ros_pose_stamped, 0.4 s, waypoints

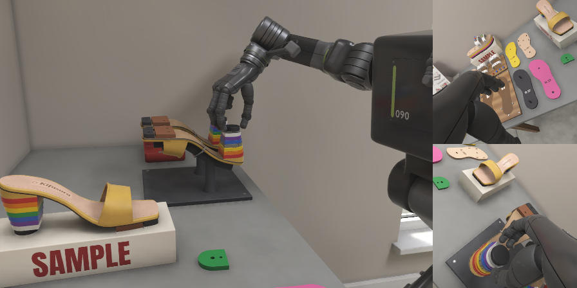R 402 -218 166, 2 0 -100, 98 20 2, 43, tips 15 18 124, 24 76 125, 6 75 125, -10 40 65, -21 39 58. L 324 264 316, 0 0 -100, -100 0 0, 96, tips 15 12 123, 21 -106 124, 4 -106 125, -13 -107 122, -28 -104 102. Base. Camera 708 534 343, -32 -91 -27, -94 33 1
right_pose: {position: {x: 0.4024, y: -0.2180, z: 0.1664}, orientation: {x: 0.630, y: 0.776, z: 0.006, w: 0.006}}
right_gripper: {position: 0.0427}
right_thumb: {thumb_x: 0.0154, thumb_y: 0.0180, thumb_z: 0.1244}
right_index: {index_x: 0.0242, index_y: 0.0761, index_z: 0.1252}
right_middle: {middle_x: 0.0062, middle_y: 0.0754, middle_z: 0.1251}
right_ring: {ring_x: -0.0101, ring_y: 0.0398, ring_z: 0.0645}
right_little: {little_x: -0.0212, little_y: 0.0385, little_z: 0.0583}
left_pose: {position: {x: 0.3243, y: 0.2639, z: 0.3156}, orientation: {x: 0.707, y: -0.707, z: -0.001, w: 0.000}}
left_gripper: {position: 0.0960}
left_thumb: {thumb_x: 0.0151, thumb_y: 0.0120, thumb_z: 0.1231}
left_index: {index_x: 0.0211, index_y: -0.1057, index_z: 0.1242}
left_middle: {middle_x: 0.0040, middle_y: -0.1062, middle_z: 0.1253}
left_ring: {ring_x: -0.0125, ring_y: -0.1069, ring_z: 0.1215}
left_little: {little_x: -0.0281, little_y: -0.1044, little_z: 0.1022}
base: {forward: 0.0000, left: 0.0000, turn_left: 0.000}

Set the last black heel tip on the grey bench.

right_pose: {position: {x: 0.4037, y: -0.2167, z: 0.1670}, orientation: {x: 0.900, y: 0.436, z: 0.004, w: 0.007}}
right_gripper: {position: 0.0332}
right_thumb: {thumb_x: 0.0154, thumb_y: 0.0230, thumb_z: 0.1244}
right_index: {index_x: 0.0232, index_y: 0.0711, index_z: 0.1252}
right_middle: {middle_x: 0.0062, middle_y: 0.0704, middle_z: 0.1251}
right_ring: {ring_x: -0.0102, ring_y: 0.0398, ring_z: 0.0651}
right_little: {little_x: -0.0208, little_y: 0.0386, little_z: 0.0582}
left_pose: {position: {x: 0.3249, y: 0.2645, z: 0.3154}, orientation: {x: 0.707, y: -0.707, z: 0.000, w: 0.001}}
base: {forward: -0.0001, left: 0.0000, turn_left: 0.000}
